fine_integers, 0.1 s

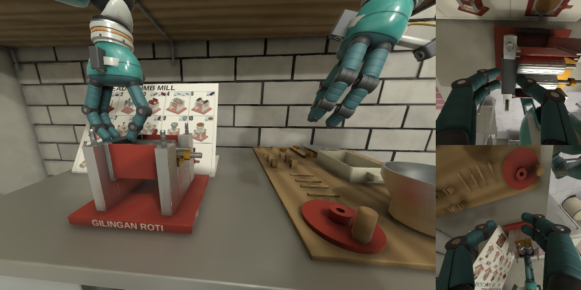R 367 -273 176, 22 30 -93, -77 63 2, 43, tips 0 -30 145, 12 30 147, -12 30 146. L 518 48 139, -6 5 -100, -44 -90 -2, 26, tips 0 21 145, 12 -21 146, -12 -21 147. Base. Head -20 14. Camera 196 -32 184, 91 -33 -24, -34 -94 0
36710,-27285,17635,-11954,25300,2512,4308,0,-3036,14509,1151,2987,14706,-1152,2976,14604,51799,4800,13933,-30214,6996,1110,2568,0,2149,14509,1151,-2147,14634,-1152,-2111,14668,0,0,0,-3485,2446

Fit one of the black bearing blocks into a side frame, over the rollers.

34655,-32775,16309,-13388,25452,2334,4295,0,-3002,14526,1152,2965,14731,-1151,2923,14597,51838,5524,16033,-30448,5941,1265,4403,0,3449,14509,1151,-3447,14634,-1152,-3411,14668,10,10,-2,-3485,2442
